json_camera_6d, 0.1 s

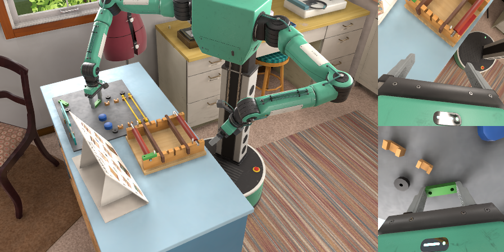R -503 -127 2062, 0 76 65, -36 60 -71, 63. L 127 34 1547, -43 45 78, 57 -54 62, 110. Base. Camera 1267, 0 -76 -65
{"right": {"position": [-0.503, -0.127, 2.062], "rotation": [0.934, 0.231, -0.272, -0.357, 0.605, -0.712], "gripper": 0.063}, "left": {"position": [0.127, 0.034, 1.547], "rotation": [-0.697, -0.716, 0.025, 0.572, -0.536, 0.621], "gripper": 0.110}, "base": [0.000, 0.000, 0.000]}

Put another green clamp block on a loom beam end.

{"right": {"position": [-0.503, -0.127, 2.062], "rotation": [0.934, 0.231, -0.273, -0.357, 0.605, -0.711], "gripper": 0.053}, "left": {"position": [0.127, 0.034, 1.547], "rotation": [-0.698, -0.716, 0.025, 0.572, -0.536, 0.621], "gripper": 0.110}, "base": [0.000, 0.000, 0.000]}
